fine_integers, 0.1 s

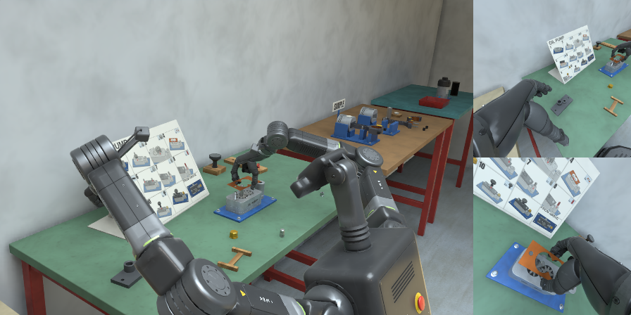R 641 -284 95, 2 -2 -100, 100 0 2, 48, tips 15 13 125, 24 77 126, 6 76 125, -10 40 65, -21 40 58. L 523 332 261, -13 -49 -86, -97 26 0, 96, tips 15 12 123, 21 -106 124, 4 -106 125, -13 -107 122, -28 -104 102. Base. Camera -206 965 714, 55 -77 -33, -80 -59 5
64070,-28407,9542,22075,21985,-16,4809,1543,1298,12465,2359,7656,12554,588,7559,12538,-991,3991,6505,-2130,3957,5842,52258,33226,26071,16385,-21306,4413,9600,1504,1200,12308,2110,-10567,12423,399,-10620,12530,-1255,-10690,12154,-2815,-10437,10222,0,0,0

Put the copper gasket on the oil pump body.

63851,-28449,9125,22008,21545,-613,4727,1535,1378,12461,2352,7630,12547,591,7516,12536,-1000,4035,6461,-2079,3962,5801,52282,33250,26052,16381,-21299,4413,9600,1501,1195,12310,2112,-10563,12425,399,-10616,12531,-1257,-10692,12153,-2816,-10435,10223,1,0,-1
